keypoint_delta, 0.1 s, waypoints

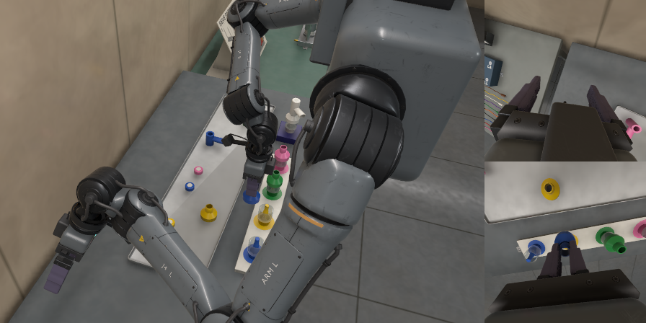R 107 864 814, -1 100 0, 26 0 97, 19. L -286 789 491, -41 88 -25, 8 31 95, 94. Base. Camera 1010, 6 68 73, 100 -9 0

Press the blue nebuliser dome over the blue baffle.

R512497406507501520498501482 L500500500501500501501500501 B500500500
